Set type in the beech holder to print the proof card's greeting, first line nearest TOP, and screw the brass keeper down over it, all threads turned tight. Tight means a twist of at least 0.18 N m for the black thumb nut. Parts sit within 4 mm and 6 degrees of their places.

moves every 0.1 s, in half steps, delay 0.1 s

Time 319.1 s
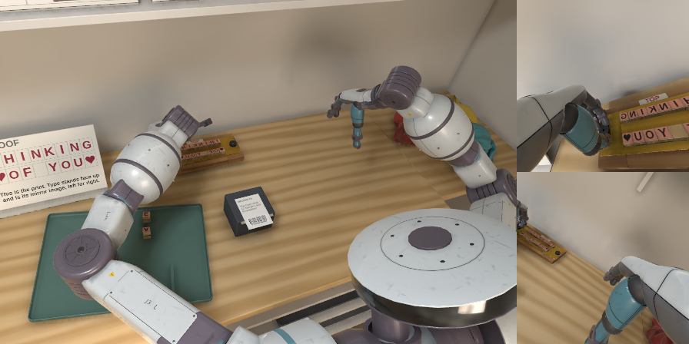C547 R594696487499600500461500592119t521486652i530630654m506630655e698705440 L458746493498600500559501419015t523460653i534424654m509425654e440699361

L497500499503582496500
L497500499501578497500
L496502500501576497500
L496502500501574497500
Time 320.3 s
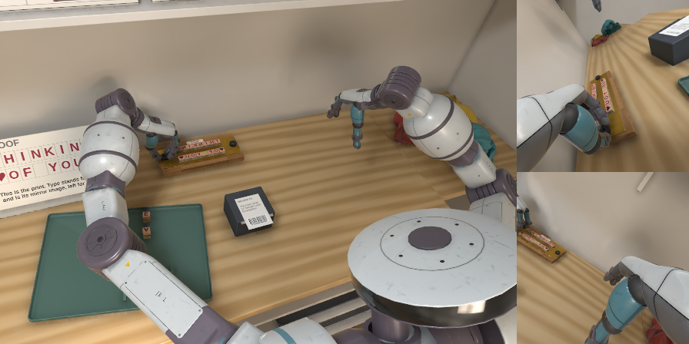C547 R594696487500600500461500592119t521486652i530630654m506630655e698705440 L457746493502600502411502454015t522459653i534423655m509424654e451702376

L500502500496486502500t500501500i499499500
L499502498498446501500t499501500m500498500
L498502496500422500500t500502500i500498500m500498500e419524404
L498500496502414499500t500505500i500494500m500494500
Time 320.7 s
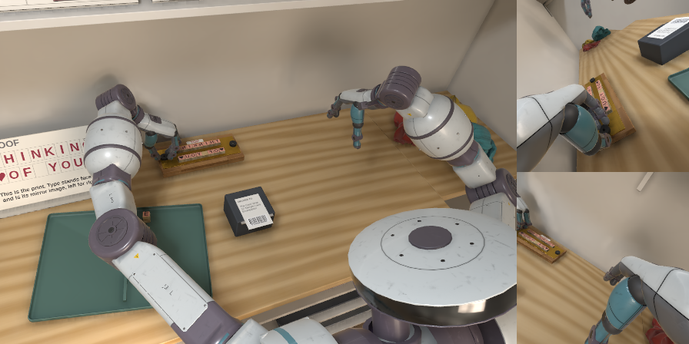C547 R594696487500600500461500592119t521486652i530630654m506630655e698705440 L457746493501600500412501452018t522461653i534422655m509423654e452702376

L501502497502416499500m500494500
L504502498504420498500t499503500i500496499
L504500500504424498500i500499499m500499500e464486444
L502500499502424499500m500501500e474488457
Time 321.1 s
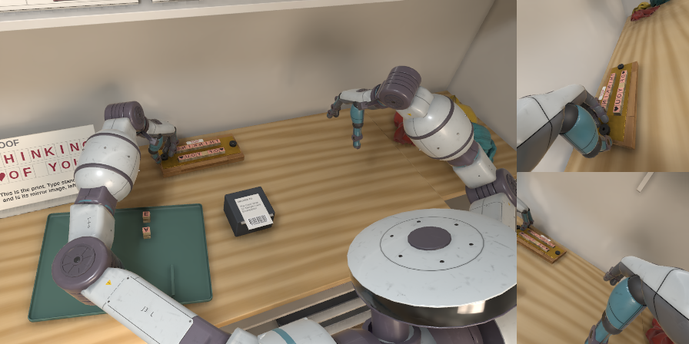C547 R594696487499600500461500592119t521486652i530630654m506630655e698705440 L457747493500600500454500411029t522466653i534417655m509417654e439704359

L503498501503424501500i500501500
L504502500503424501500
L503500501503422501500
L501500502501420502500
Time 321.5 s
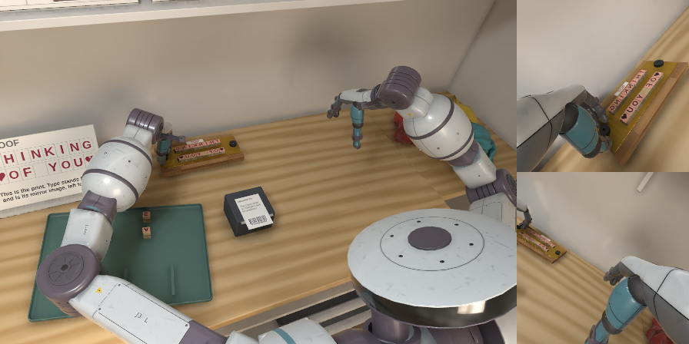C547 R594696487500600500461500592119t521486652i530630654m506630655e698705440 L458746493500600501506501400028t521466653i534417654m509417654e436701354

L504500503501416502500t500501500
L504500504501404502500e535494556
L504500504499394503500
L503500505499388503500e566494592
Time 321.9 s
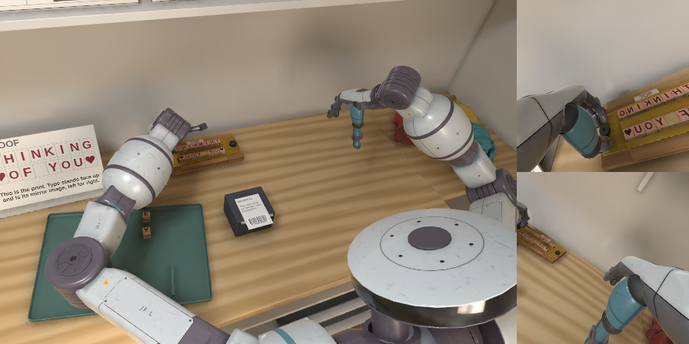C547 R594696487500600500461500592119t521486652i530630654m506630655e698705440 L458746493500600501562501422029t521466653i534417654m509417654e439701360

L502502504499386503500
L502500504497402504500
L504500503497428504500t500499500m500501500e566498570
L502500499497458504500t500496500i500503500m500504500
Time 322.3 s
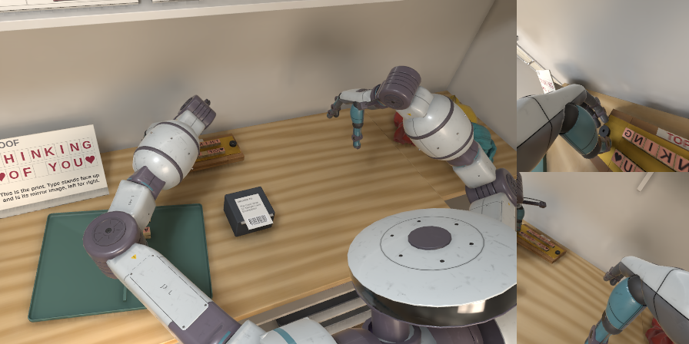C547 R594696487500600500461500592119t521486652i530630654m506630655e698705440 L458747494500600502599500486029t521467653i534417654m509418654e453701378

L500500500497480504500m500505500
L500500500t500496500i500504500m500505500
L501500502498498501500t500496500i500504500m500504500
Lm500503500
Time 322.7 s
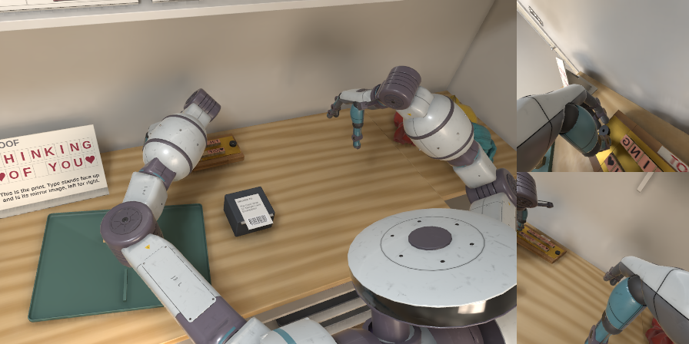C547 R594696487500600500461500592119t521486652i530630654m506630655e698705440 L458746494498600500600502506021t521463653i534420654m509422654e459701383

Lt500501500i500504500m500499500
L499500498500502500500t501498499i500499500m500502499
L499500498500522500500t501494498i499500499m500504498
L499500498500546500500m500504499
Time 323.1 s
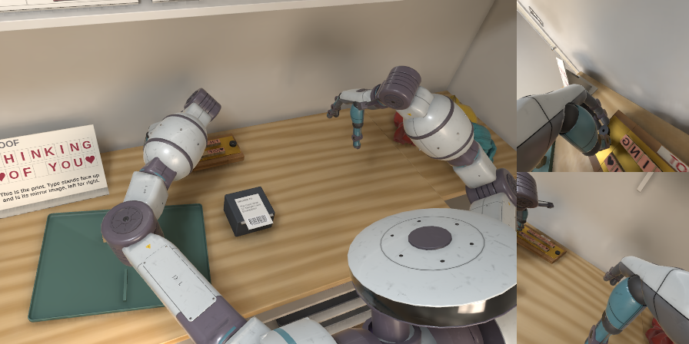C547 R594696487500600500461500592119t521486652i530630654m506630655e698705440 L458746494498600500600502506019t521462653i534424654m509423655e459701383

L499500498500578500500t500496499m500502499e435496432
L499500498500602500500t500496499i500501500m500502499
L498500496501612497500t499495499m500503499e423498402
L496500497501612497500t499493499i500502500
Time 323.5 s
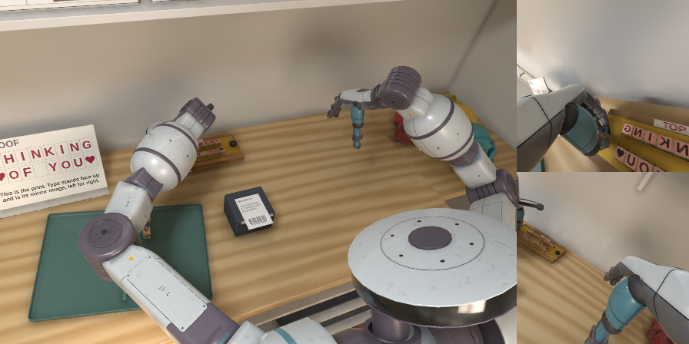C547 R594696487499600500461500592119t521486652i530630654m506630655e698705440 L458746493497600500590502457017t522461652i533423654m509424654e448700372

L496500497503604496500e446490422
L496500497503594496500t499493498i500503499m500504498
L497500499503586496500t499493498
L496500500503580496500i500504499m499505498e487508473
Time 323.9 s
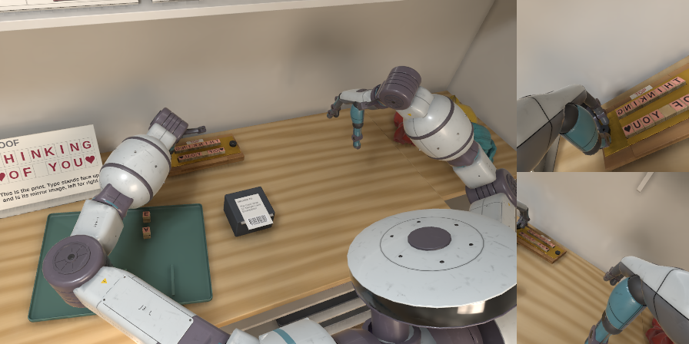C547 R594696487499600500461500592119t521486652i530630654m506630655e698705440 L458746493498600500538501407016t522460653i533423654m509424654e437699357

L497500499501576497500
L497500499501574497500
L496502502500574496500
L496500502500574496500
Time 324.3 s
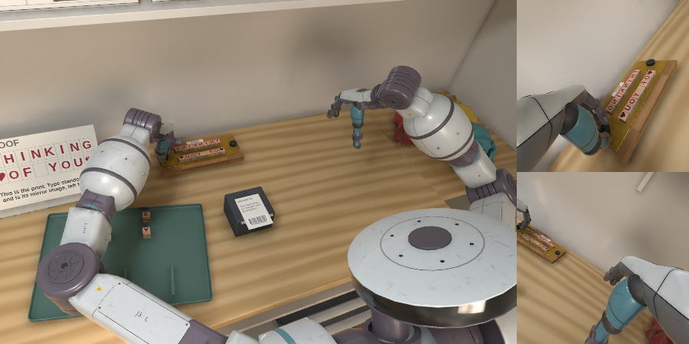C547 R594696487500600500461500592119t521486652i530630654m506630655e698705440 L458746493499600501483501401015t522459653i534423654m508425654e436701355

L498500501499576498500e531508549
L496500502500580500500
L496500502498586501500
L498502501497586499500t498496499i499503499m500503499
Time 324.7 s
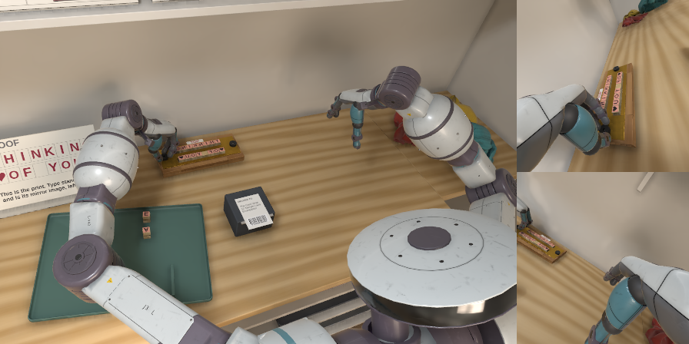C547 R594696487500600500461500592119t521486652i530630654m506630655e698705440 L457746493501600502435502424014t522459652i534423654m508425654e442703364

L499502503497576499500t499499500i500501500m500501500
L499502503497556499500t500501500i500500499m500499500
L500502500496510502500t500501500i500499500
L499502498496464502500t500501500m500499500
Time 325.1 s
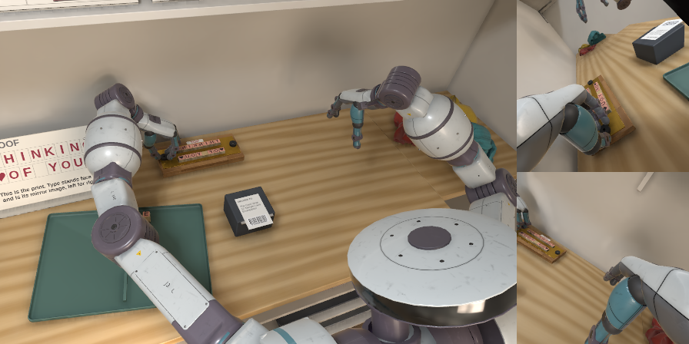C547 R594696487500600500461500592119t521486652i530630654m506630655e698705440 L457746494503600501405503467016t523459653i534422654m508424654e457700382

L498502496498432501500t500501500i500499500m500498500
L500500496502416499500t500504500i500496500m500496500e419524399
L501500497502414499500
L504500498504418498500t500502500m500497500
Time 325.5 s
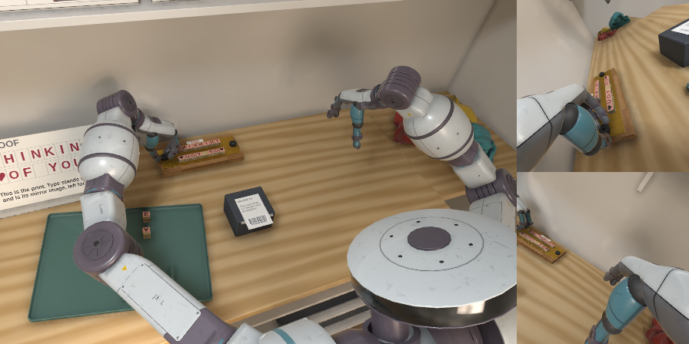C547 R594696487500600500461500592119t521486652i530630654m506630655e698705440 L457746493501600500425500434020t522462653i534421654m508422654e446704369

L504500500504422498500i500499500m500499500
L504500500504424498500t500501500m500499500
L503500501503424501500t499502500i500500501
L502498499503424501500m501499500
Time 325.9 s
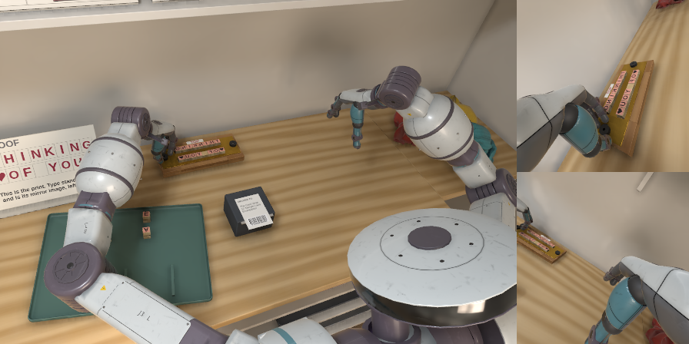C547 R594696487499600500461500592119t521486652i530630654m506630655e698705440 L457747493501600500473501404025t522464653i534418654m508419654e437704356

L505500502503424501500
L503500501503420501500t501501501
L504500503501418502500
L504500503501410502500e526494543
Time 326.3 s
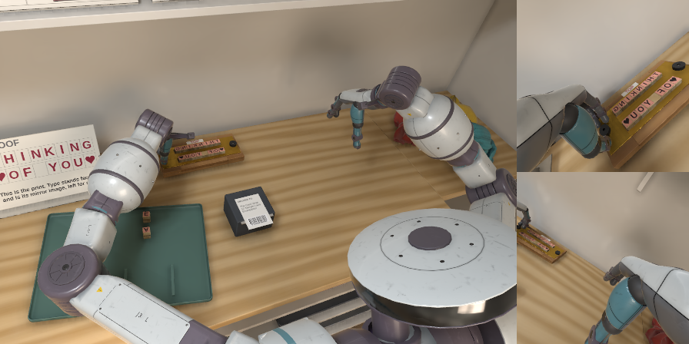C547 R594696487500600500461500592119t521486652i530630654m506630655e698705440 L458746493500600501527501404028t521466653i534418655m509418654e436702355

L504502504501400502500
L502502504499390503500e558492585
L503502505498386501500
L503500505497394504500
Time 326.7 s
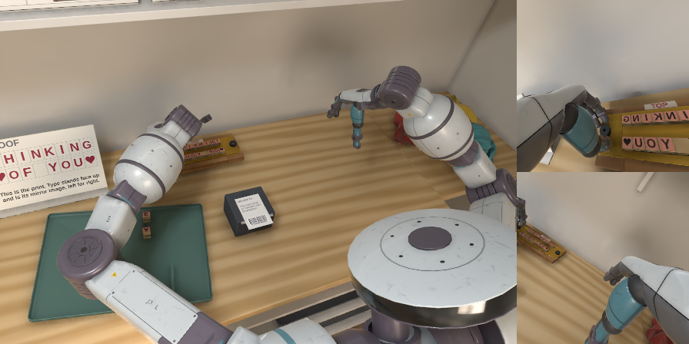C547 R594696487500600500461500592119t521486652i530630654m506630655e698705440 L458746493500600502582501443028t521466654i534418655m509418654e444701366

L504500503497414504500e574500582
L503500501497442504500t500496500i499505500m500502501
L500500500497468504500t500494500i499507500m500504501
Lm500505500
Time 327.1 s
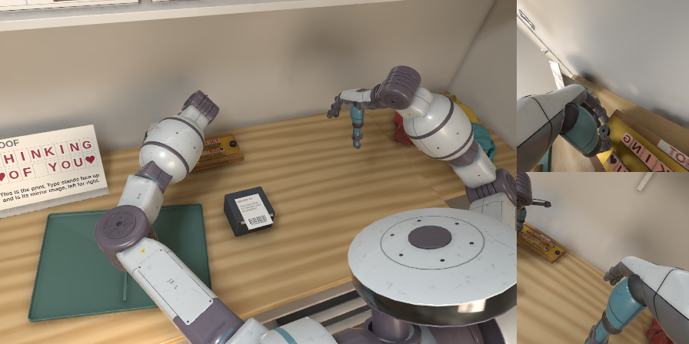C547 R594696487500600500461500592119t521486652i530630654m506630655e698705440 L458746494500600501600500501027t522466654i534419655m509418654e457702382

Lt500498499i500502499m500501499
Lt500496499i500503499m500501499
Lt500492498i500504499m499502499
Lt501490498i499505499m499504499
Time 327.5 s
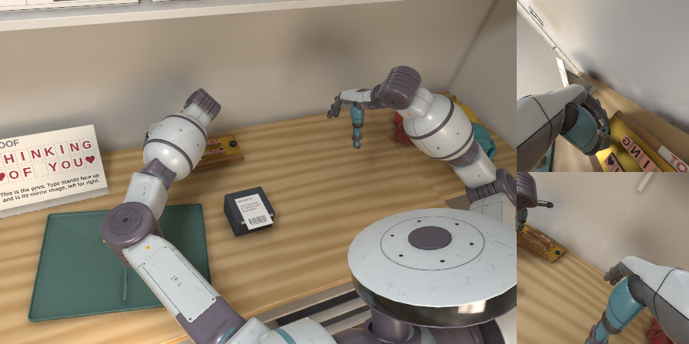C547 R594696487500600500461500592119t521486652i530630654m506630655e698705440 L458746494498600500600502506019t522462653i534423655m509422654e459702383

L500500500500510500500
L498500501500532500500t501491497i499506498m500503499
L497500499500562500500e447496446
L496500497500590500500
